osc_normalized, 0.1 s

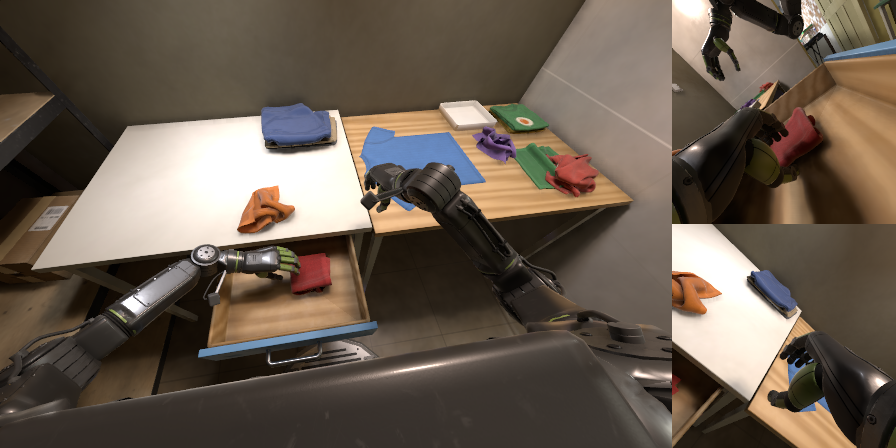R 467 -165 936, 21 4 -98, 96 17 21, 53, tips 15 13 125, 21 81 125, 4 81 125, -12 82 122, -27 84 110. L 377 99 729, 0 -49 -87, 0 87 -49, 48, tips 15 -15 124, 21 -78 125, 4 -79 125, -13 -79 122, -28 -81 110. Base. Head -8 55. Camera 93 -10 1374, 57 -8 -82, -14 -99 0

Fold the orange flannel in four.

[0.000, 0.000, 0.000, 0.000, 0.000, 0.000, -0.12, 0.000, 0.000, 0.000, 0.000, 0.000, 0.000, 0.000, 0.000, 0.000, 0.000, 0.000, 0.000, 0.000, 0.000, 0.000, 0.002, 0.019, 0.043, 0.029, 0.006, -0.002, 0.00, 0.000, 0.000, 0.000, 0.000, 0.000, 0.000, 0.000, 0.000, 0.000, 0.000, 0.000, 0.000, 0.000, 0.000, 0.000, 0.000, 0.000, 0.000, 0.000, 0.000]
